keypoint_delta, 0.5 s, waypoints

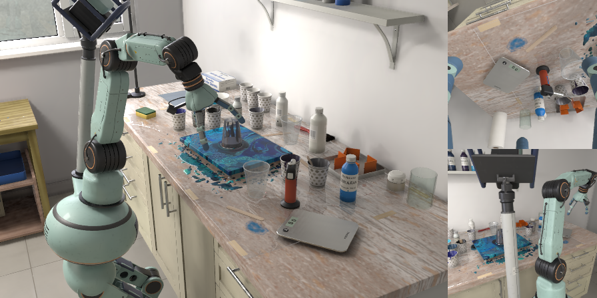R -38 554 1365, 36 93 5, 34 -18 92, 142, tips 0 -82 147, 71 41 147, -71 41 147. Base. Camera 1800, -1 41 91, 100 2 0

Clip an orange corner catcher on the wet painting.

R500500501 B523415523
